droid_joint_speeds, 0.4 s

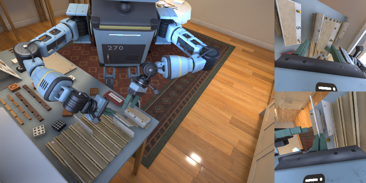R joints 112 38 -101 87 -46 57 -5, 512 -79 119, -21 69 -69, 51 -53 -68, 2. L joints 112 32 -96 120 52 -56 -37, 487 2 137, 45 -47 -76, 53 -55 65, 73. Torso joints 422. Base. Camera 993 -70 767, -69 14 -71, 12 99 8

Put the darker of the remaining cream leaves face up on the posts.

[-0.12, 0.01, 0.07, 0.12, 0.13, -0.08, 0.03, 1.00, 0.00, 0.00, 0.00, 0.00, 0.00, 0.00, 0.00, 0.34, 0.000, 0.000, 0.000, 0.000]
